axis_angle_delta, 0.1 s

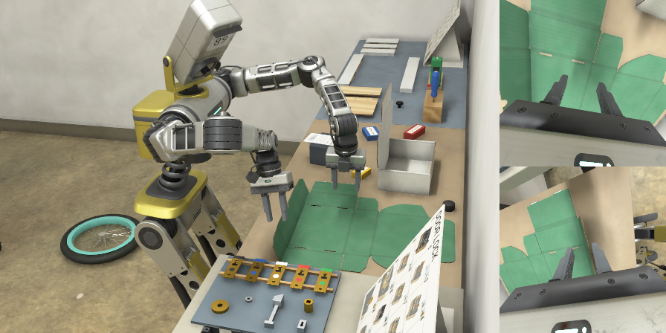R 338 -171 106, 20 -25 -95, -98 -1 -21, 34. L 489 54 98, 1 10 -99, 100 3 1, 55. Base. Camera 762 -1520 989, -31 84 -46, 95 31 -6

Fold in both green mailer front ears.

right position: 0.3 -3.0 -0.5; rotation: -0.60 -0.79 -0.11 8.7; gripper: 3.8
left position: -4.2 3.5 1.3; rotation: 1.00 0.01 0.04 5.3; gripper: 4.5
base: 0.0 0.0 0.0
